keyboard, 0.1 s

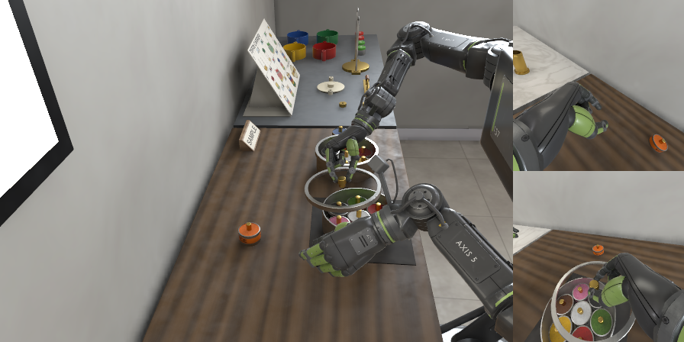R 167 648 945, -5 75 -66, -100 0 8, 7, tips 19 32 124, 18 62 126, 7 46 63, -10 43 56, -22 42 51. L 60 592 633, -54 64 54, 71 1 70, 13, tips 15 -27 124, 15 -66 125, 7 -44 74, -10 -40 66, -21 -39 60. Base. Camera 778, -4 54 84, 100 7 0

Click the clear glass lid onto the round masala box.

R> d11 f3 s13 q1 x7
